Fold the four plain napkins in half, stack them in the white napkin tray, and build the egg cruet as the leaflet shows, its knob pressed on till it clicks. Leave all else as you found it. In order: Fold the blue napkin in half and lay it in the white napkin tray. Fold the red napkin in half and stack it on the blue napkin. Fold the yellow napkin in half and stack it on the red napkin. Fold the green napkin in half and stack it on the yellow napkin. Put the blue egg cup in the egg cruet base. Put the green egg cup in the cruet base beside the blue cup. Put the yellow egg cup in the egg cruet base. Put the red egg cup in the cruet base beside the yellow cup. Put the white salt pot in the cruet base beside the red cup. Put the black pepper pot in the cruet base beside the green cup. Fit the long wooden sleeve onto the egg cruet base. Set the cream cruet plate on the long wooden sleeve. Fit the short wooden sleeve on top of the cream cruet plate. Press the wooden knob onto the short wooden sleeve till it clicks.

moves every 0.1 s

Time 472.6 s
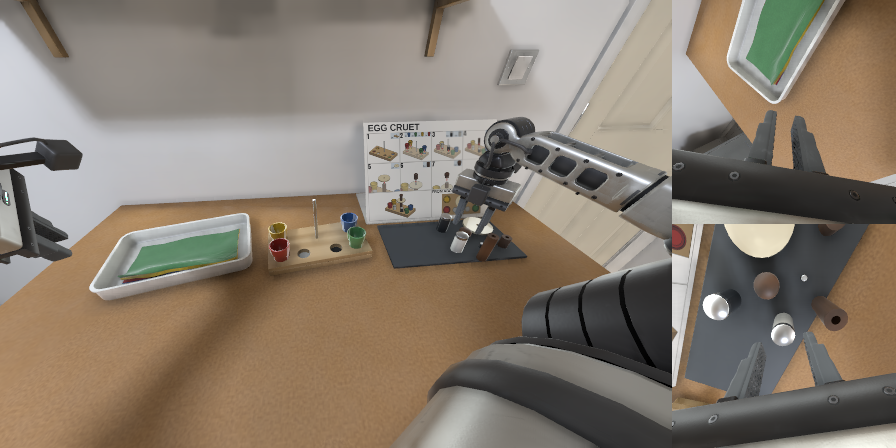C538 R581587359500600500569500427043e610542294 L401555309471587541550550429018e387504220 E465538

R500508501
R500513501
R500516501
R500517500
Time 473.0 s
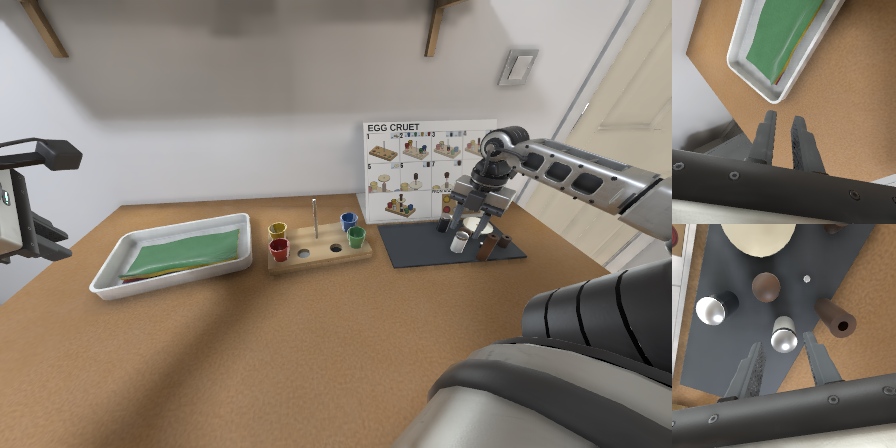C538 R581591359500600500569500427043e610541294 L401555309471587541550550429018e387504220 E465538

R500516500
R500514500
R500510500
R500505500
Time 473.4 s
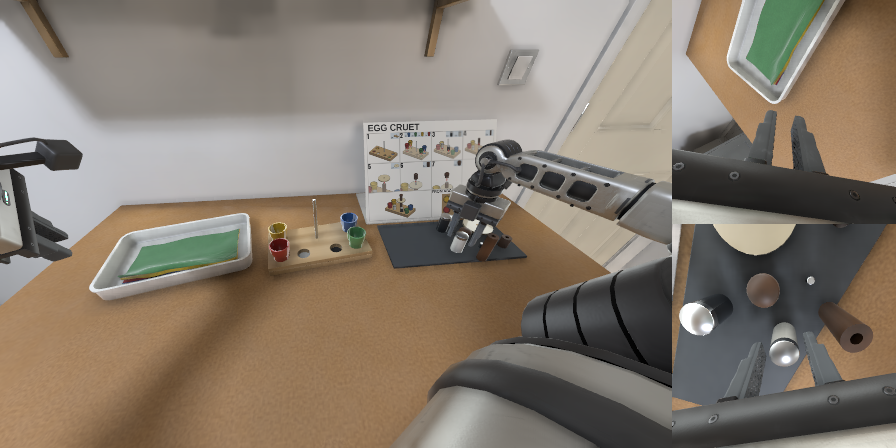C538 R581598359500600500569500427043e611541294 L401555309471587541550550429018e387504220 E465538

hold
hold
hold
R500500500500500500497
hold
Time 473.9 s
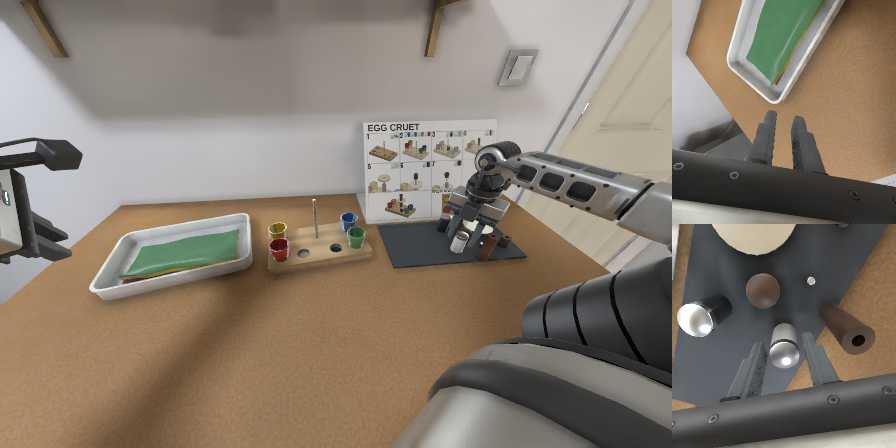C538 R581598359500600500569500427040e610541294 L401555309471587541550550429018e387504220 E465538

R500500500500500500497
hold
R500500500500500500497
hold
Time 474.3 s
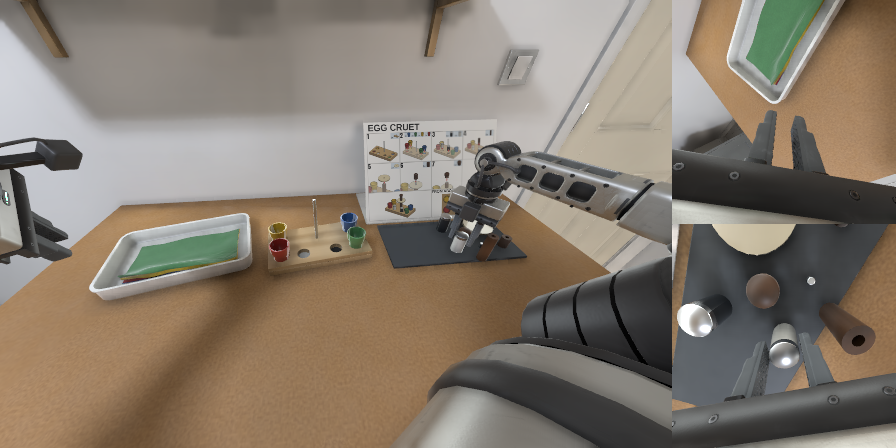C538 R581598359500600500569500427034e611541294 L401555309471587541550550429018e387504220 E465538

R500500500500500500497
hold
R500500500500500500497
hold
R500500500500500500497
hold
R500500500500500500497
R500500500500500500497
R500500500500500500497
hold
R500500500500500500497
R500495500
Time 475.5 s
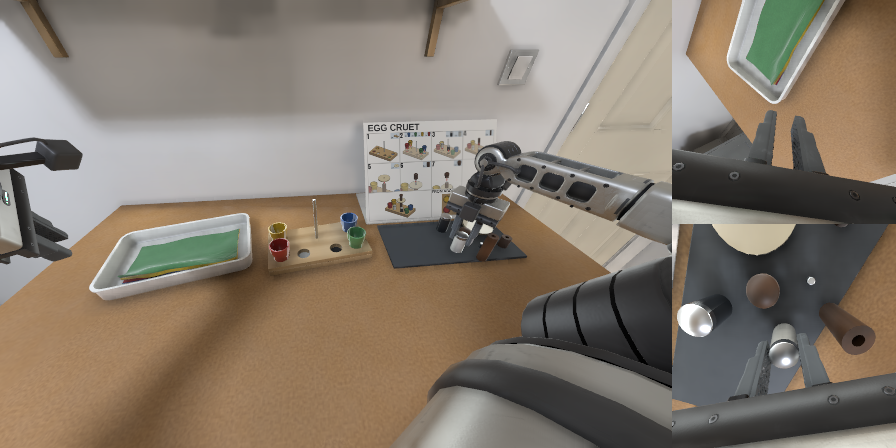C538 R581598359500600500569500427029e610541294 L401555309471587541550550429018e387504220 E465538

R500487500
R499479500e499504501
R497475499
R493474499
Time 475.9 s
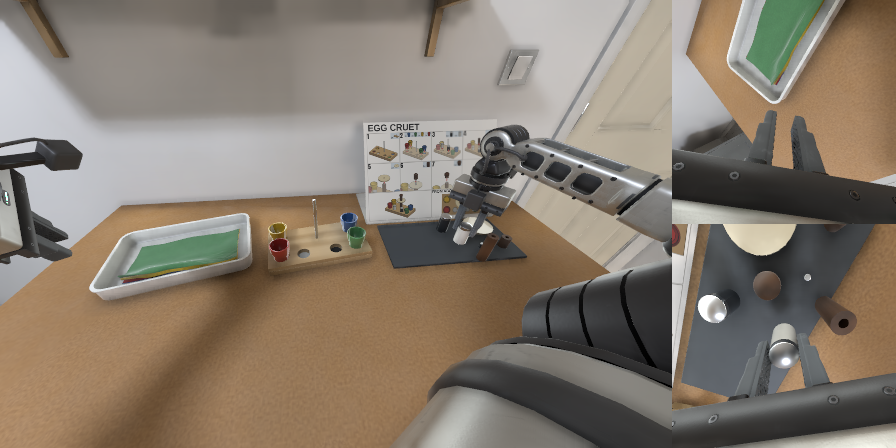C538 R580589359500600500569500427029e610542294 L401555309471587541550550429018e387504220 E465538

R487475498
R481478497
R476482497
R472487497
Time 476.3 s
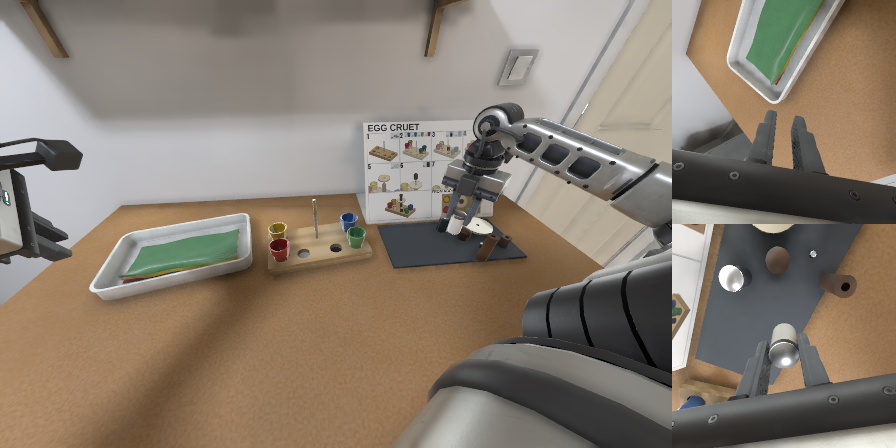C538 R571580358500600500569500427029e609540297 L401556309471587541550550429018e387504221 E465538

R469491496
R468494494
R467497494
R466499495
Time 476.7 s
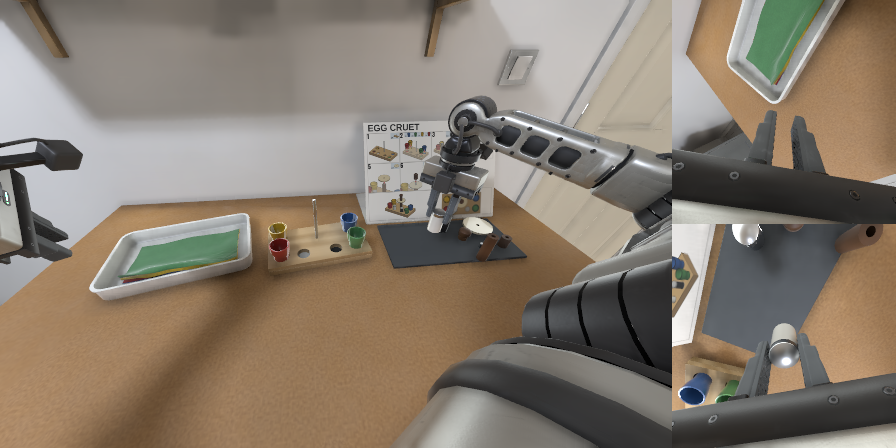C538 R557578356501600500569500427029e606537303 L401556309471587541550550429018e387504221 E465538

R466499494
R466499494
R467500494
R467500494
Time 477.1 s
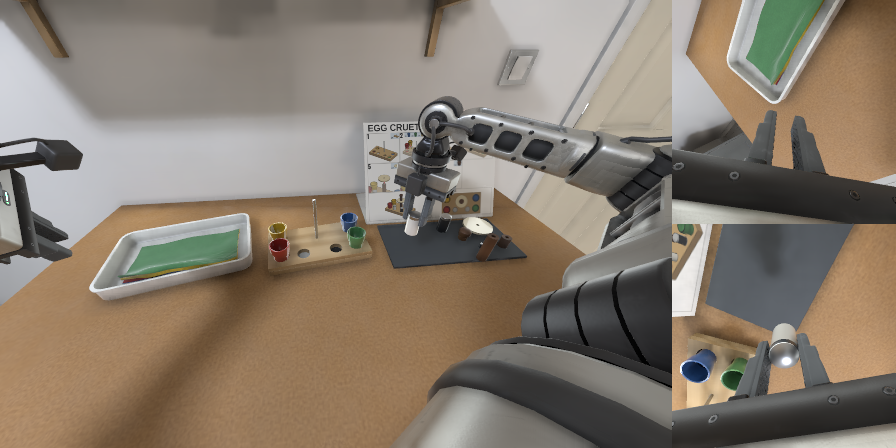C538 R543578353501600500569500427029e601533310 L401556309471587541550550429018e387504220 E465538

R467499495
R466499495
R466499494e481488517
R466499494e482488516
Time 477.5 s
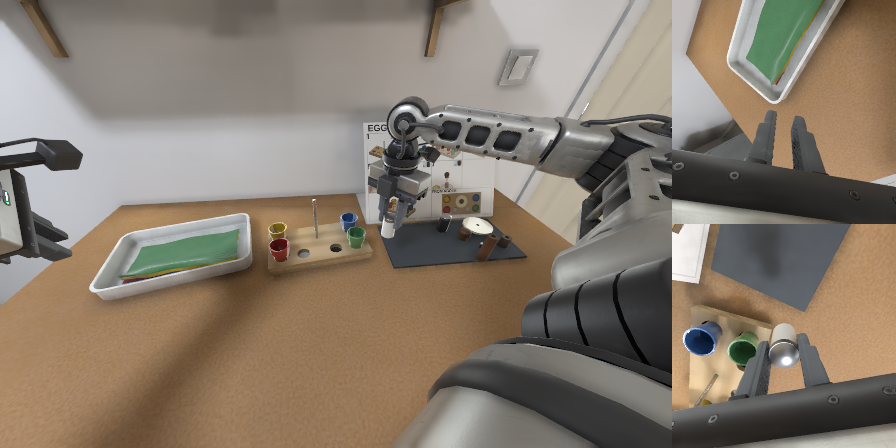C538 R528578351501600500569500427029e593528318 L401556309471587541550550429018e387504220 E465538

R467499494e479488516
R467500494e477488516
R466499495
R466499495
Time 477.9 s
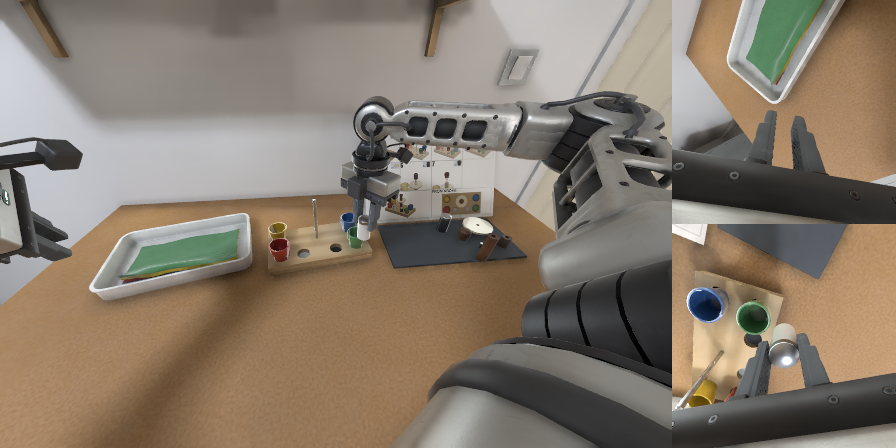C538 R514578349501600500569500427029e583523325 L401555309471587541550550429018e387504221 E465538

R467500495
R467501496
R466502497
R467503498
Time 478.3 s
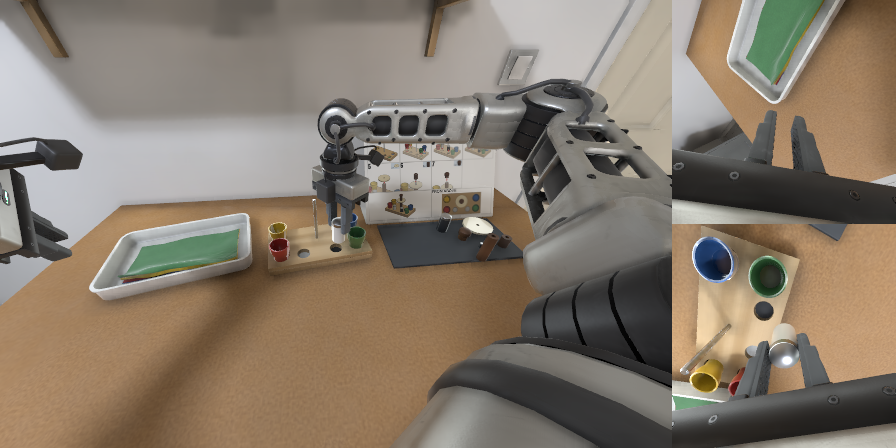C538 R499578347501600500569500427029e571520331 L401555309471587541550550429018e387504221 E465538

R467505500
R468507503500500501500
R469509505
R472511506
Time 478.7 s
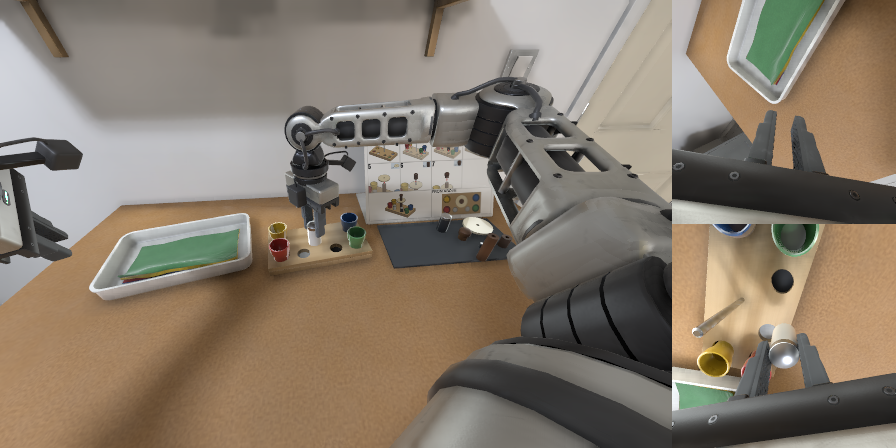C538 R486582348500600500569500427029e558520335 L401555309471587541550550429018e387504220 E465538

R476514507e475500504
R483517506e481503503
R490517505
R495514503
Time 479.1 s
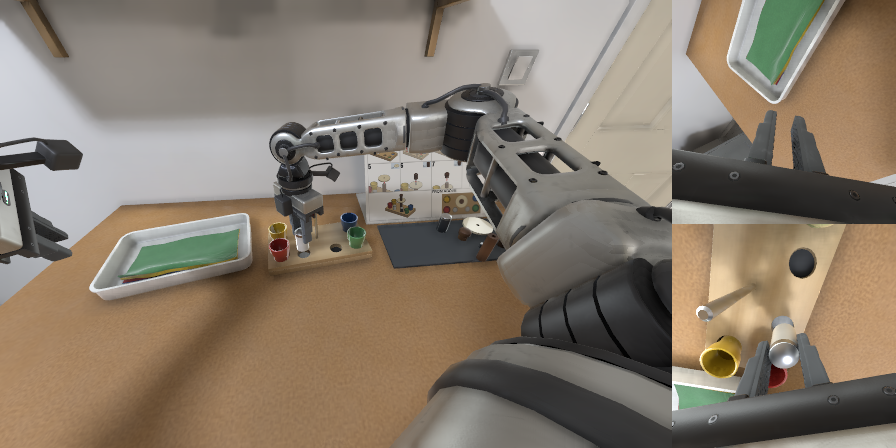C538 R479589351500600500569500427029e549522336 L401555309471587541550550429018e387504220 E465538

hold
hold
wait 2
R500500500
R500502500
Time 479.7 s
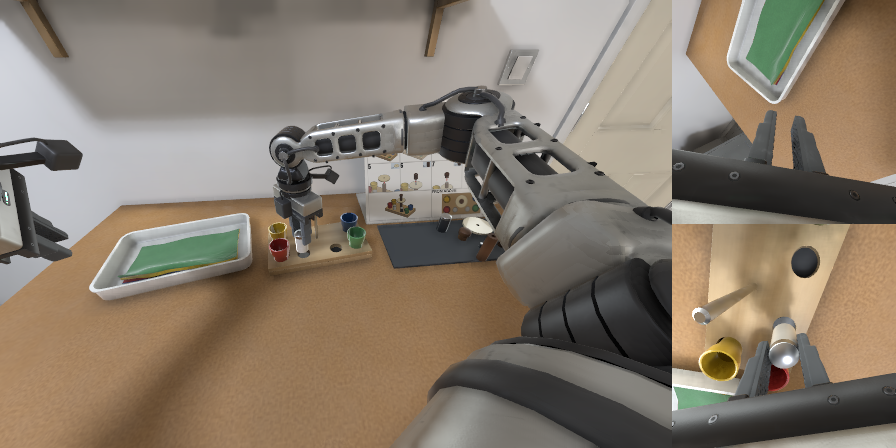C538 R479590351500600500569500427029e549522336 L401555309471587541550550429018e387504220 E465538

R500504500
R500505500
R500505500
R500505500
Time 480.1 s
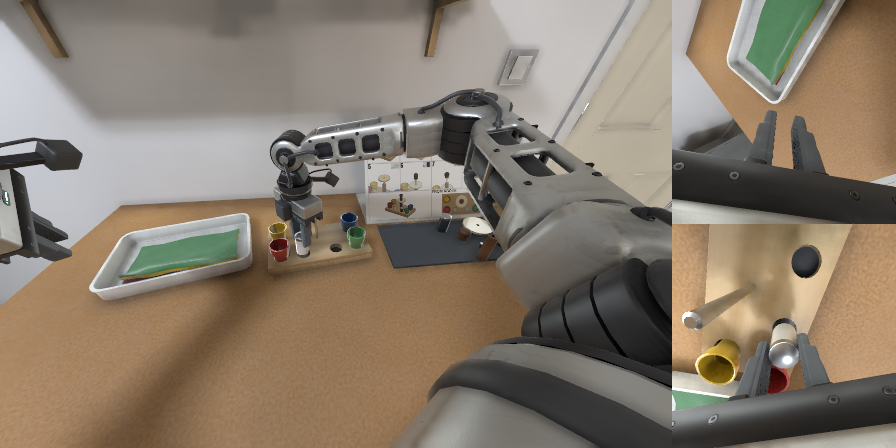C538 R479592351500600500569500427029e549523337 L401555309471587541550550429018e387504220 E465538

R500505500
R500505500
R500505500
R500505500
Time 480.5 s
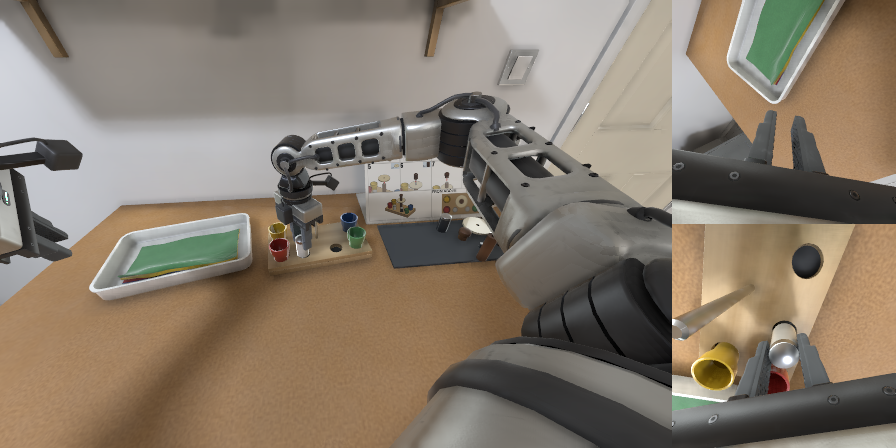C538 R479594351500600500569500427029e548524337 L401555309471587541550550429018e387504220 E465538

R500505500
R500505500
R500505500
R500505500
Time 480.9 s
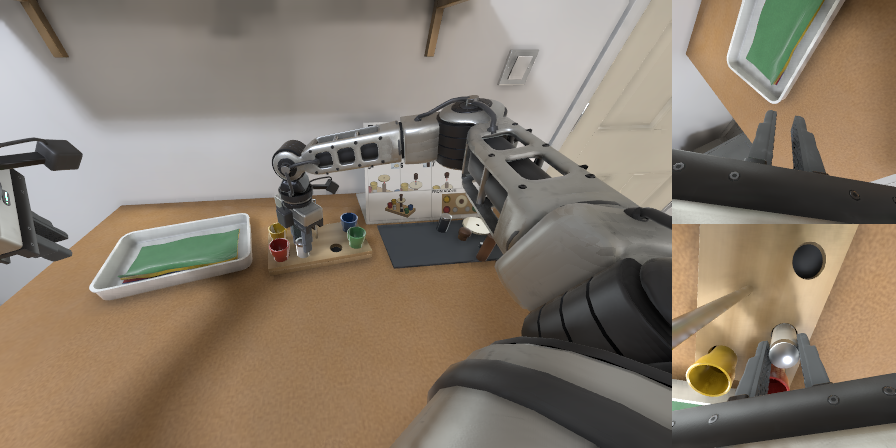C538 R479596351500600500569500427029e548525337 L401555309471587541550550429018e387504220 E465538

R500504500
R500500500
hold
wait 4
R500500500500500500513
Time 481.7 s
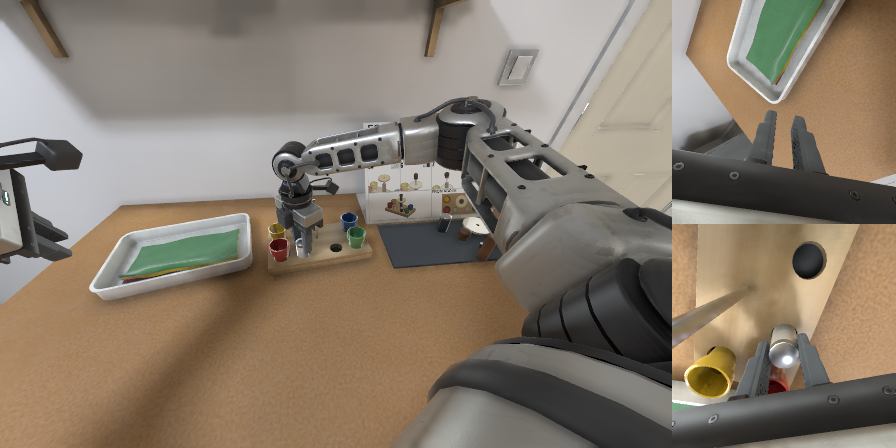C538 R479596351500600500569500427029e548525337 L401555309471587541550550429018e387504220 E465538

hold
hold
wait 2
R500497500
R500492500
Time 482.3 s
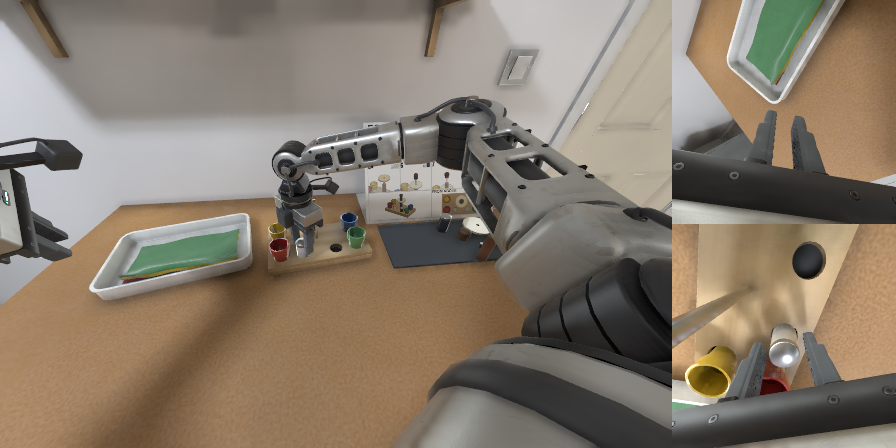C538 R479596351500600500569500427042e548525337 L401555309471587541550550429018e387504220 E465538

R500487500
R500484500
R500483500
R500483500
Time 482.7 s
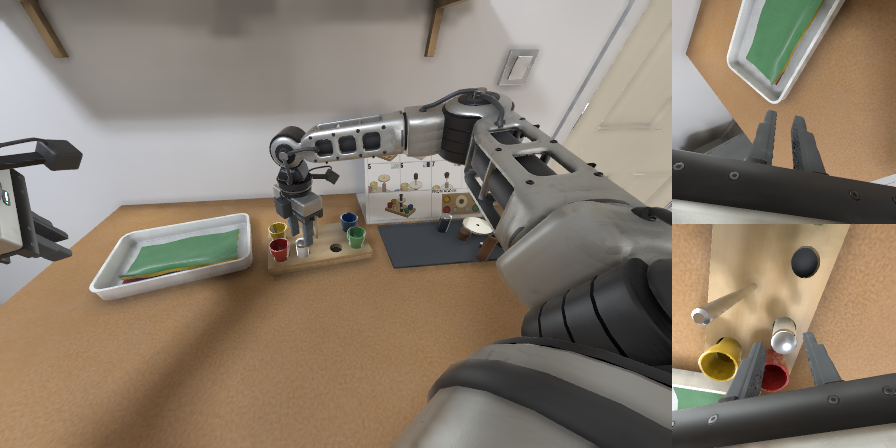C538 R479589351500600500569500427042e549523336 L401555309471587541550550429018e387504220 E465538

R500485500
R500489500
R500494500
hold
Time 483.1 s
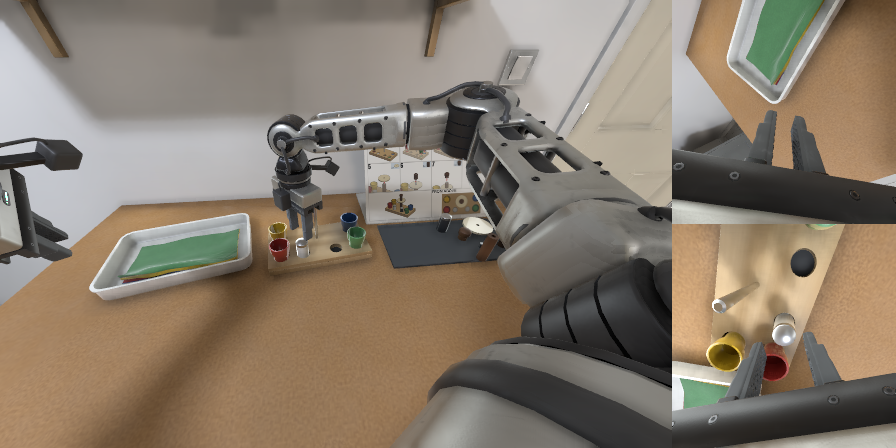C538 R479585351500600500569500427042e549521336 L401555309471587541550550429018e387504220 E465538

hold
hold
R511499499500502500500
R523498498500503500500
R533498498500505500500
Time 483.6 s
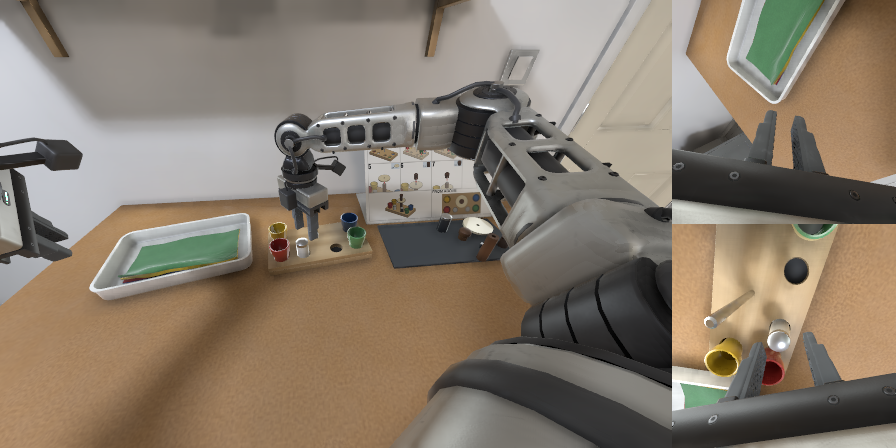C538 R482584351500600500567500426042e554521336 L401556309471587541550550429018e387504220 E465538

R537498500499507500500
R540498504499510500500
R542498508500511500500
R543499511500511500500
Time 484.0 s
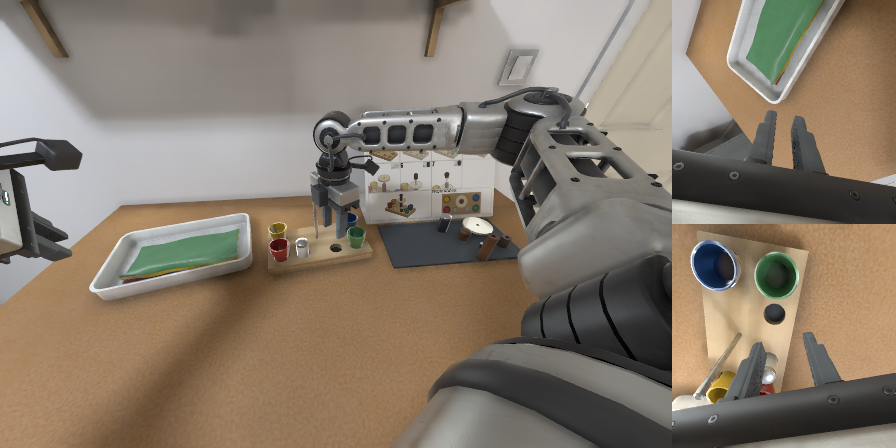C538 R500583352499600500557500418042e570523332 L401555309471587541550550429018e387504220 E465538

R542500513500511499500e532503486
R542500515500511499500
R542500516500511500500
R542500516500511500500
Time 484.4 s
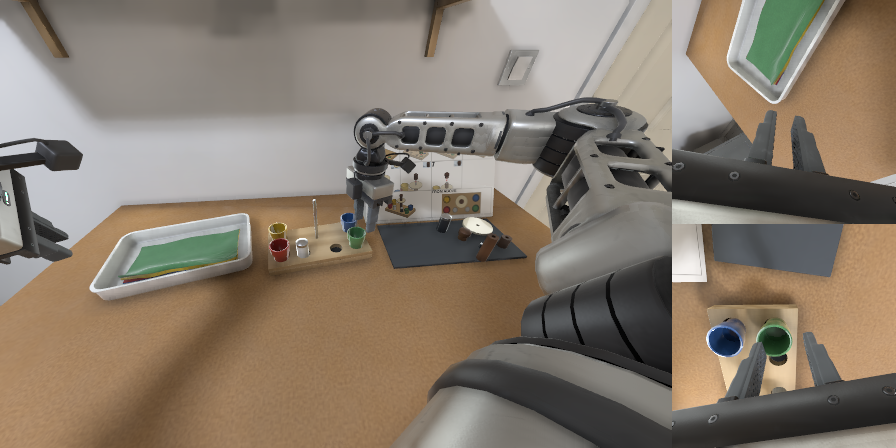C538 R519583358500600500542500409042e583525325 L401556309471587541550550429018e387505221 E465538

R542500516500511500500
R542500516500512499500
R542500516500512499500
R541500516500511500500
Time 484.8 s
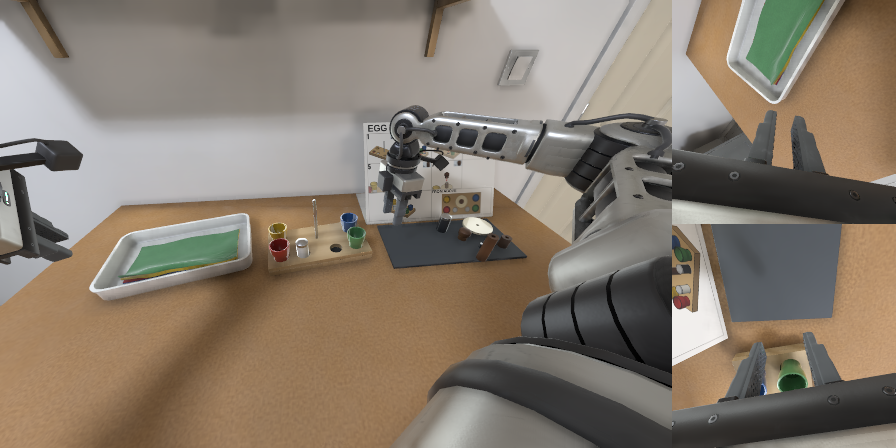C538 R534583364500600500528500404042e592529319 L401556309471587541550550429018e387505220 E465538

R542500516500511500500
R542501516500511499500
R542501516500511499500
R541502515500511500500
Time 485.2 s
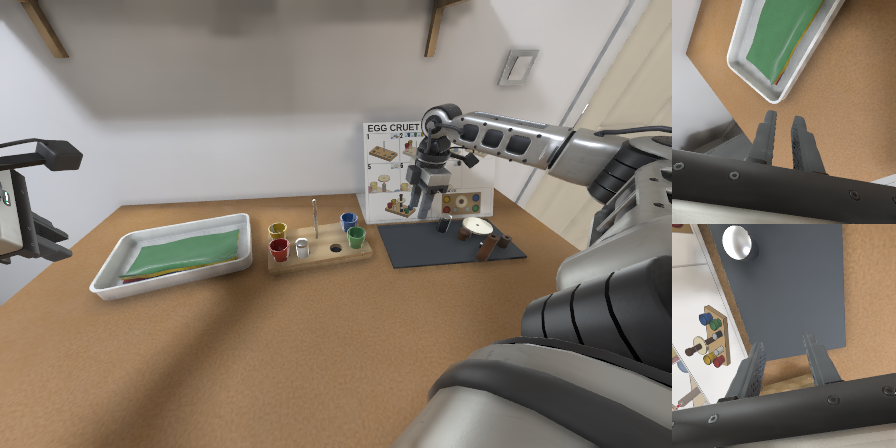C538 R555584372500600500510500400042e598532314 L401556309471587541550550429018e387505220 E465538

R541503515500509500500
R539505514500505500500
R537506513
R532506512
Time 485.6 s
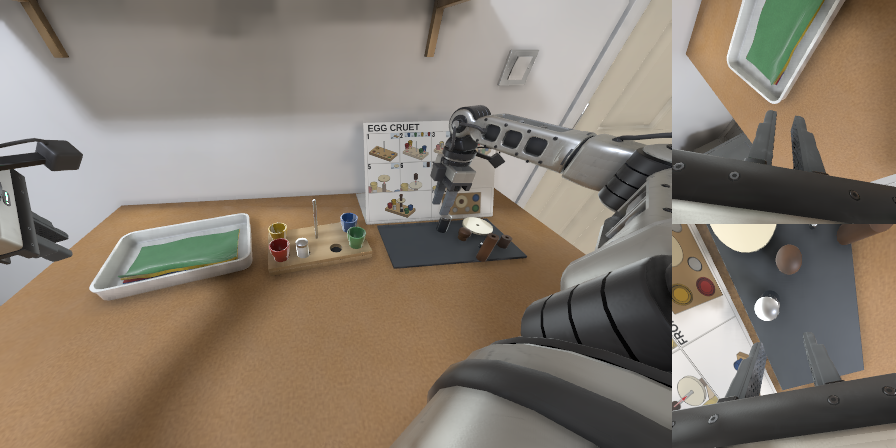C538 R570585377499600499501499400042e600533311 L401556309471587541550550429018e387504220 E465538

R526506510501500499500
R515504505
hold
hold
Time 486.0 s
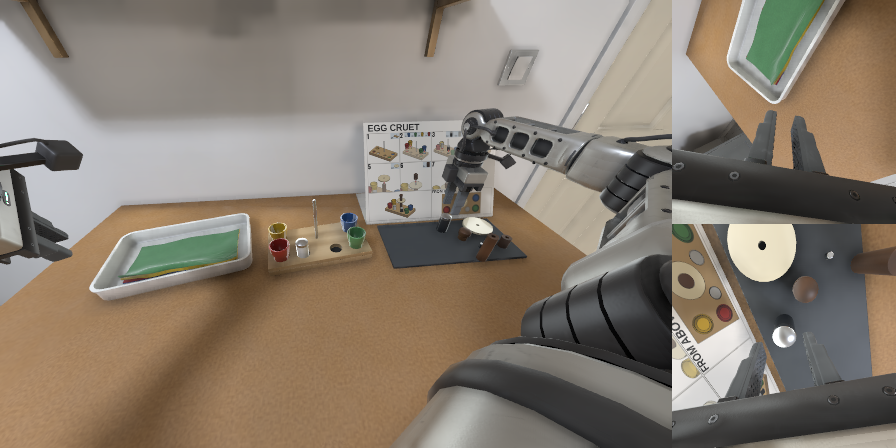C538 R579587380500600500501500400042e600533311 L401556309471587541550550429018e387504220 E465538

hold
hold
R499504501
R499508501
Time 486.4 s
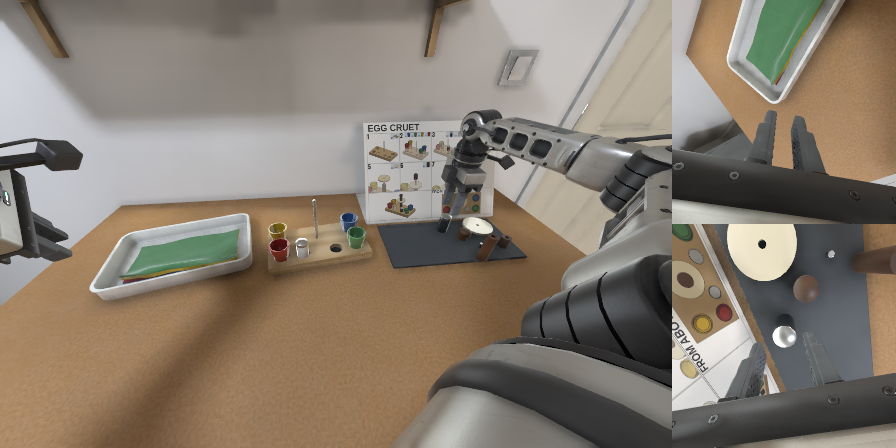C538 R579588380500600500501500400042e600533311 L401556309471587541550550429018e387504221 E465538

R500512500
R500515499
R500518499
R500517500
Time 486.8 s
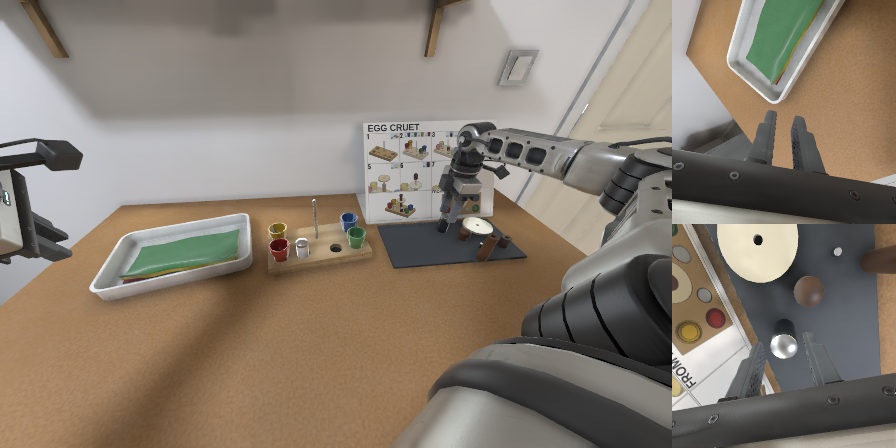C538 R579595380500600500501500400042e600533311 L401556309471587541550550429018e387504221 E465538

R500514500
R499510500
hold
R500501500
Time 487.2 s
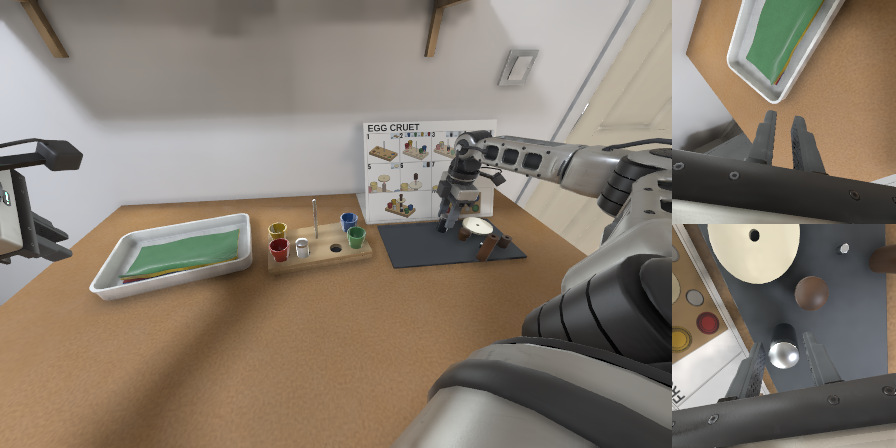C538 R579598380500600500501500400042e599534312 L401556309471587541550550429018e387504221 E465538

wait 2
R500500500500500500497
hold
R500500500500500500497
hold
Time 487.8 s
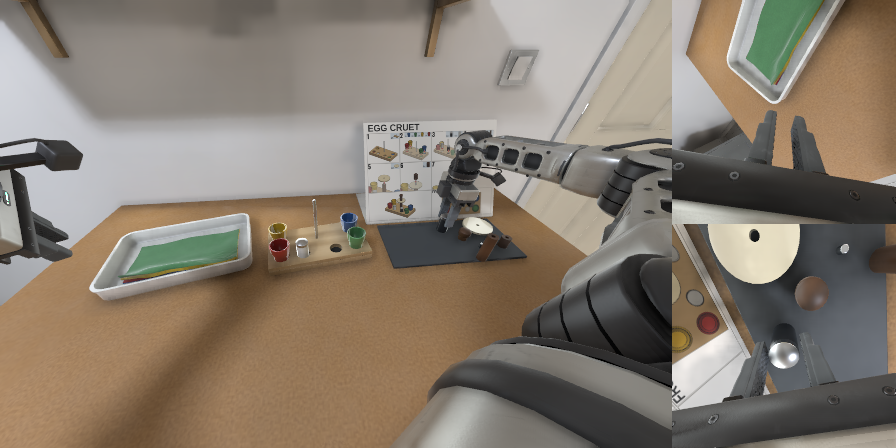C538 R579598380500600500501500400036e599534312 L401556309471587541550550429018e387504221 E465538

R500500500500500500497
hold
R500500500500500500497
hold
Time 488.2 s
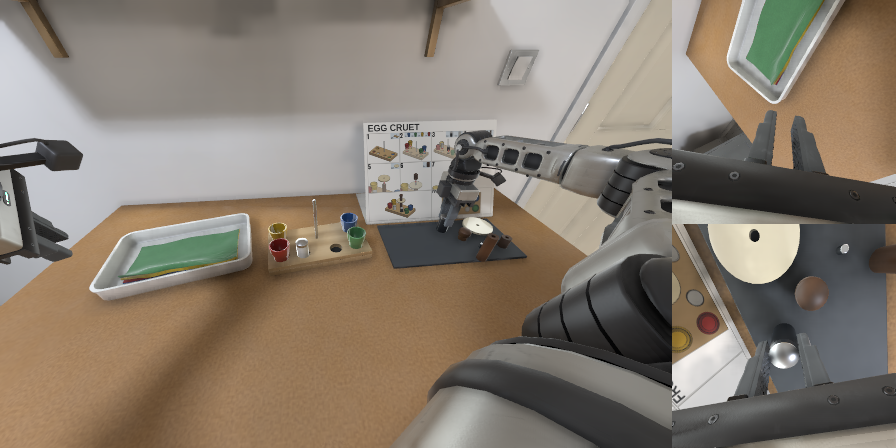C538 R579598380500600500501500400030e599534312 L401556309471587541550550429018e387504221 E465538

R500500500500500500497
hold
R500500500500500500497
R500500500500500500497
R500500500500500500497
R500500500500500500497
hold
R500500500500500500497
hold
R500496500
R500488500
R499480500
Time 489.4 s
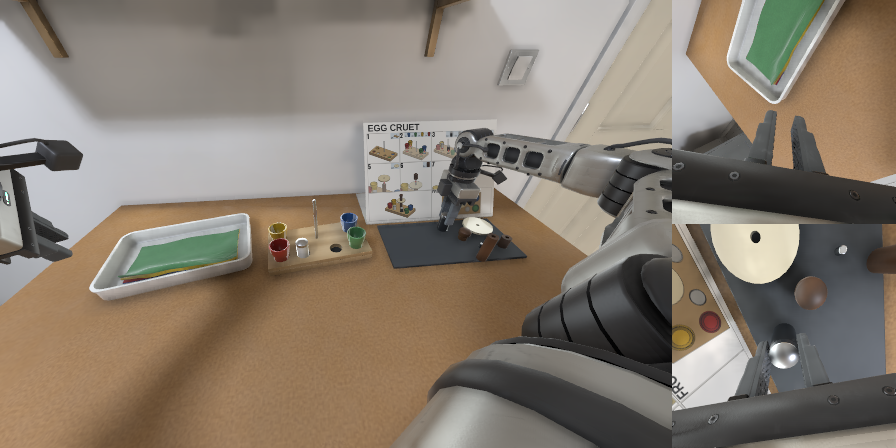C538 R579596380500600500501500400029e600534311 L401556309471587541550550429018e387504220 E465538

R498476500
R494476498
R490477497
R485479495
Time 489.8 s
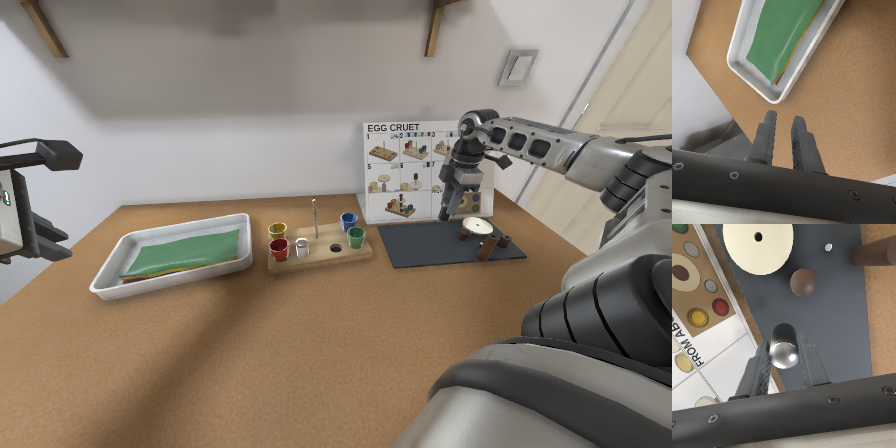C538 R576586379500600500501500400029e600533311 L401556309471587541550550429018e387504220 E465538

R479482494
R476485492
R474489492
R472492491
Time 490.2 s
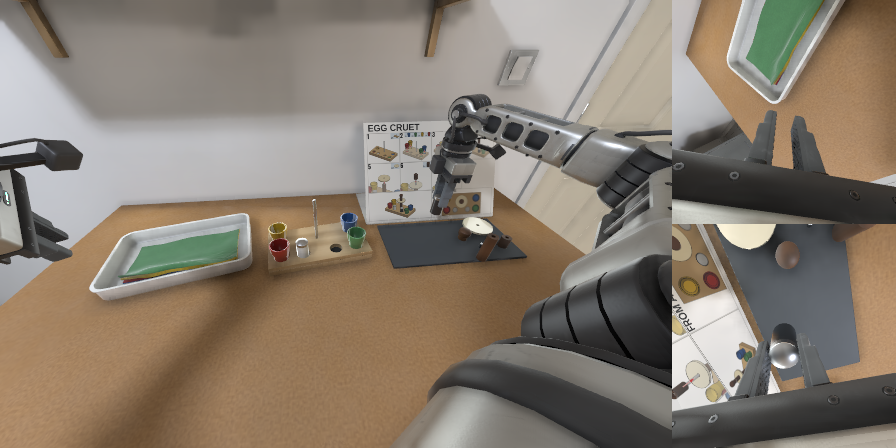C538 R567580376500600500501500400029e599532312 L401556309471587541550550429018e387504221 E465538

R471495491
R471497491
R471499491
R471500490
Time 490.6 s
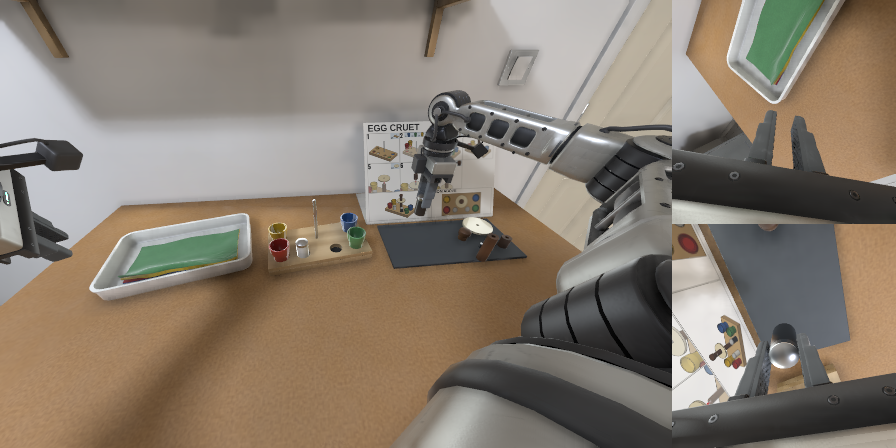C538 R554578372500600500501500400029e597531315 L401556309471587541550550429018e387504220 E465538

R471500490
R470499491
R470499491
R470500490e490495508
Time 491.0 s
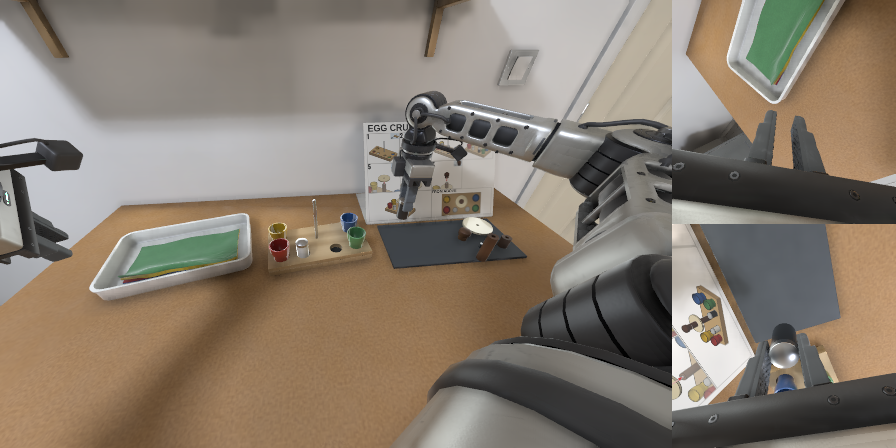C538 R543578369500600500501500400029e593530318 L401556309471587541550550429018e387504220 E465538

R471500490e489494509
R471499491e488493509
R471500491
R471499491
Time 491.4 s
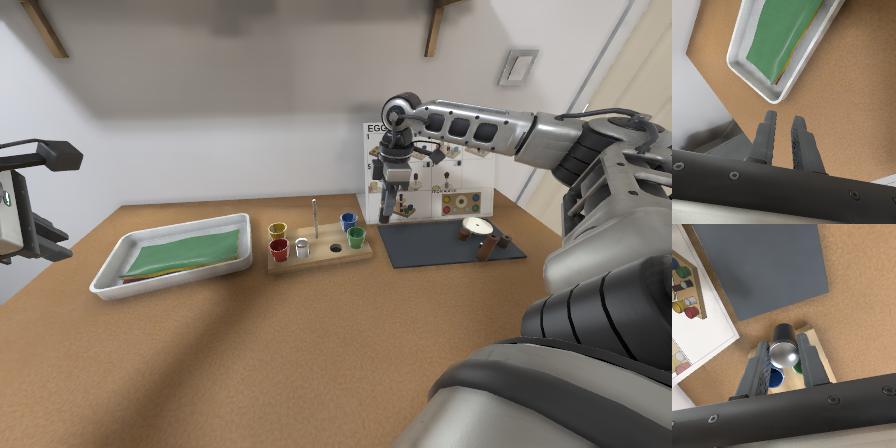C538 R529578364500600500501500400029e587528323 L401556309471587541550550429018e387505221 E465538

R471499490
R470499490
R470500490
R471500491
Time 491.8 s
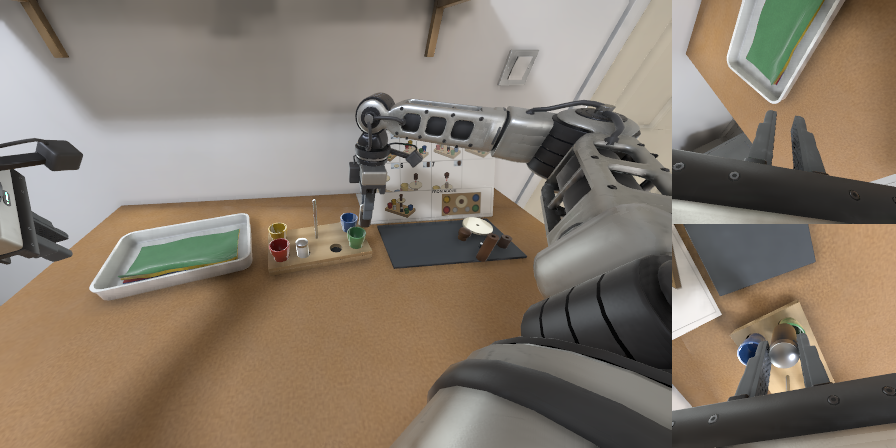C538 R516578360500600500501500400029e580526327 L401556309471587541550550429018e387504220 E465538

R471502492500500501500
R473505493
R475509494
R480513496
